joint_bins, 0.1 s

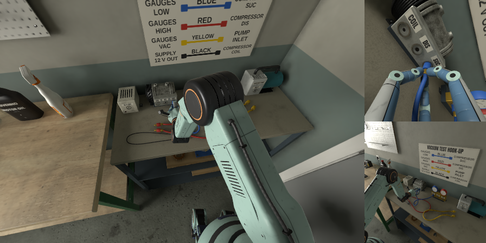R joints -31 50 110 22 -63 51, 591 291 51, 94 20 -27, 31 -82 48, 7, tips 0 -12 146, 10 6 144, -10 4 145. Torso joints 278. Base. Camera 40 213 668, 58 3 -81, 6 -100 0

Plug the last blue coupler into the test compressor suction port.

128 127 130 128 127 128 0 128 128 128 128 128 128 128 128 128 128 128 128 128
